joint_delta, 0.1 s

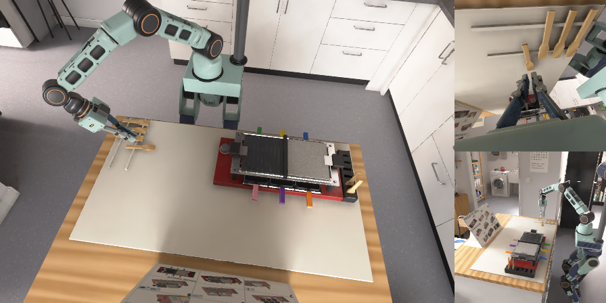R joints 32 46 -10 71 27 94 30, 471 -218 97, -14 57 -81, -97 -23 0, 9. Torso joints 353. Base. Camera 1040 194 892, -57 -4 -82, -13 99 4

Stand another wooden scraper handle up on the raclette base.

R537562504431515534493514
